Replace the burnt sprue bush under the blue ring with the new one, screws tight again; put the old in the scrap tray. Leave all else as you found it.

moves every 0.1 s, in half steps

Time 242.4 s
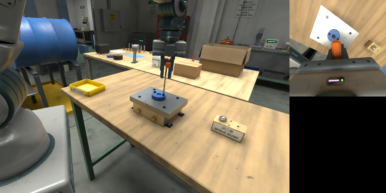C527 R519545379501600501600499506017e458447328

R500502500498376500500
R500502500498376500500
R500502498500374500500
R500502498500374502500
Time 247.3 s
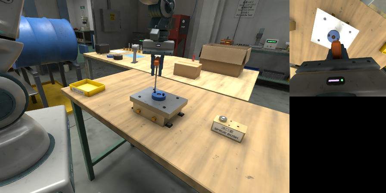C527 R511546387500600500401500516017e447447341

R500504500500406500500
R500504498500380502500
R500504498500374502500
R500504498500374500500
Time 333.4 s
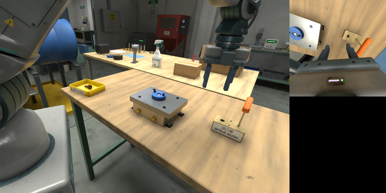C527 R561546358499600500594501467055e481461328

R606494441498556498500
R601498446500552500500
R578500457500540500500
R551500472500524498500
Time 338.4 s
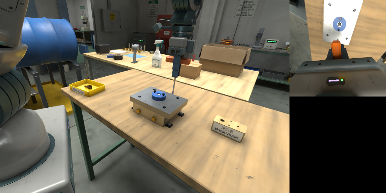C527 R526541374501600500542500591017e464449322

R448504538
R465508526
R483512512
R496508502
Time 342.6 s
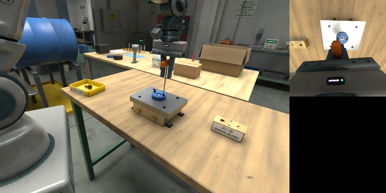C527 R520545380500600500421500561017e449448342

R500506500498526500500
hold
hold
R500496500
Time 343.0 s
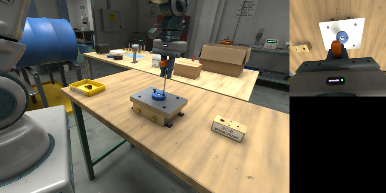C527 R520545380500600500424500565017e449448343

R500490498500490500500
R500488498500450500500
R500494498500406500500
R500500500500382502500
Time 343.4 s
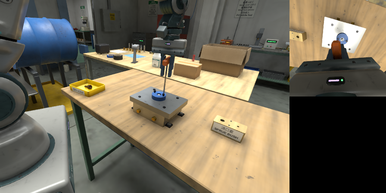C527 R520543379500600500403500526017e449448341

R500500502500376502500
R500498500502376500500
R500498500502376500500
R500500500500376500500
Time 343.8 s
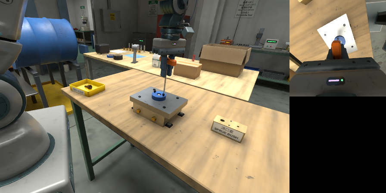C527 R520543379500600500419500441017e451447338

R500500500500376500500
R500500500500376500500
R500498498500376500500
R500500500500376500500
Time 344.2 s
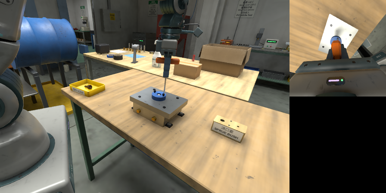C527 R520543379500600500494500400017e453447335

R500500500500376502500
R500500500500376500500
R500500500500376500500
R500500500500376500500
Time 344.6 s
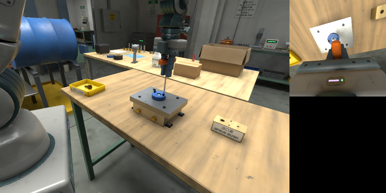C527 R520543379500600500566500425017e455447332

R500500500500376500500
R500500500500376500500
R500498500500374500500
R500498500500374500500
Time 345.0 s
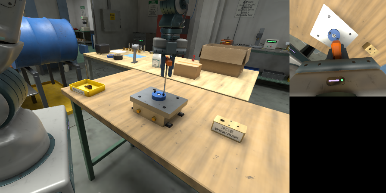C527 R520543380500600500599500515017e458447329

R500500500500376502500
R500500498500376500500
R500500500502376500500
R500498500502376500500
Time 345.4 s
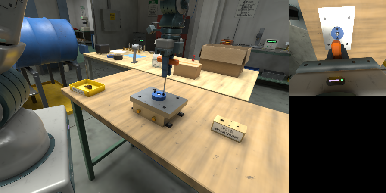C527 R520543380500600500551500586017e460448326

R500500500500384500500
R500500500500426500500
R500500500500470500500
hold
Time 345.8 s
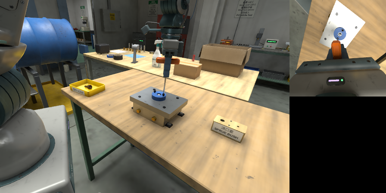C527 R520543379500600500509500600017e462448324

hold
R500502500
R500504500
R500508500
R500512500500508500500
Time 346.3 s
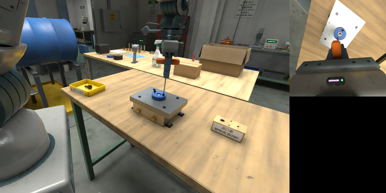C527 R520544379500600500509500600017e462448324

R498510498500548500500
R500504498500594500500
R500504498500620500500
R500504500500626502500
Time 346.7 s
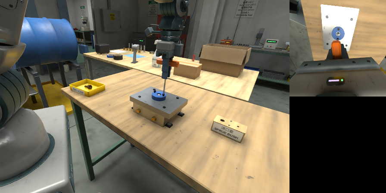C527 R520545379500600500559500581017e461448326

R498504500500626502500
R498504500500626500500
R498504500498626500500
R500504500500626500500
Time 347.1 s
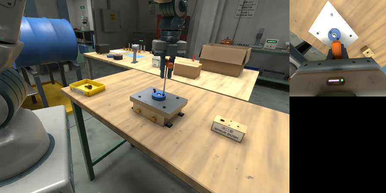C527 R519545379501600500600499505017e458447329

R500504500500626502500
R500504500500626500500
R500504502500626500500
R500504502500626500500
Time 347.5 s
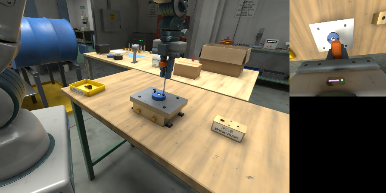C527 R519545379500600500575500433017e456447332

R500504500500626500500
R502504500500626500500
R502504500500626500500
R502504500500626500500
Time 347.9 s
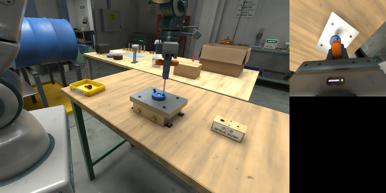C527 R519545379500600500495500400017e454447335

R502504500500626500500
R502504500498626498500
R502504500498626500500
R502504498498626500500
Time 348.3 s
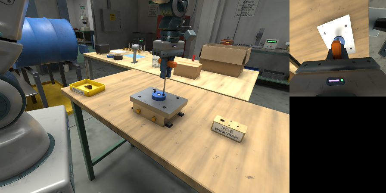C527 R519545380500600500420500440017e452448339

R502504498500626500500
R502504498498626498500
R500504498498624500500
R500504498498616500500
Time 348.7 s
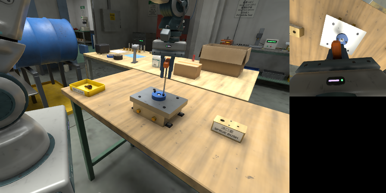C527 R519545380500600500403500525017e449448342

R500504498498576500500
R500504498498532500500
hold
hold
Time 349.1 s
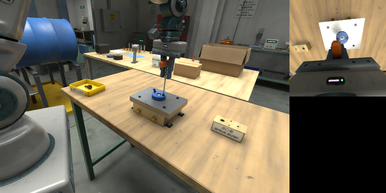C527 R520545380500600500423500564017e448448344

R500496498
R500488498500492500500
R500486498500452500500
R500492498500406500500
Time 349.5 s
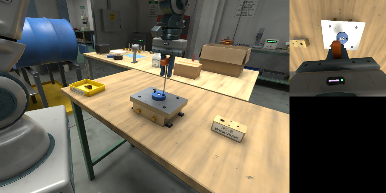C527 R519543379500600500416500554017e448448342

R500500500500382500500
R500500500500378500500
R500500500500376500500
R502500500500376500500
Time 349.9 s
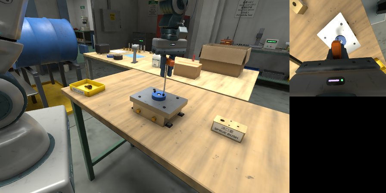C527 R519543379500600500404500471017e450447339

R502500500500376500500
R500498500500376502500
R500500500500376502500
R500500500500376500500
